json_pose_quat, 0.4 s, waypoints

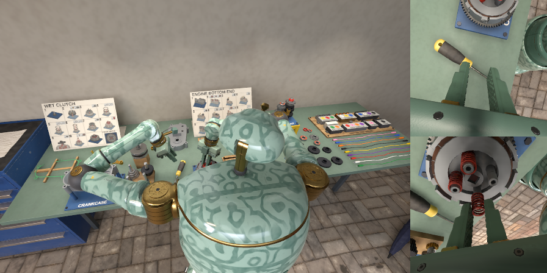R 386 58 112, -23 24 -94, -71 -71 -1, 17. L 402 212 172, 1 -41 -91, -100 0 0, 25. Base. Camera -240 147 865, 74 -11 -67, -15 -99 -1
{"right": {"position": [0.386, 0.058, 0.112], "rotation": [0.069, -0.910, 0.377, 0.157], "gripper": 0.017}, "left": {"position": [0.402, 0.212, 0.172], "rotation": [0.146, 0.692, -0.691, 0.150], "gripper": 0.025}, "base": [0.000, 0.000, 0.000]}

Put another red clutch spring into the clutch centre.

{"right": {"position": [0.386, 0.058, 0.102], "rotation": [0.070, -0.910, 0.378, 0.155], "gripper": 0.000}}
